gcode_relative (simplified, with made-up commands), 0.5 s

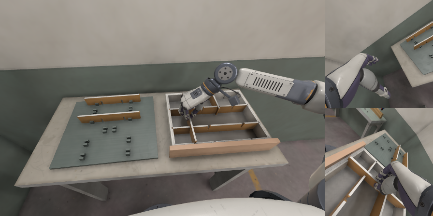R 445 -191 887, 1 3 -100, -4 100 2, 2, tips 15 35 124, 21 53 126, 4 51 125, -13 48 122, -28 49 109. L 371 504 1149, 0 0 -100, -100 0 0, 96, tips 15 12 123, 21 -106 124, 4 -106 125, -13 -107 122, -28 -104 102. Base. Head -11 50. Camera 126 -15 1352, 64 -13 -76, -19 -98 0

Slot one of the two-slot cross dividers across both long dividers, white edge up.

T1 G91 G1 X0.1 Y-0.1 Z-12.1 A0.0 B0.0 C0.0 S0.0
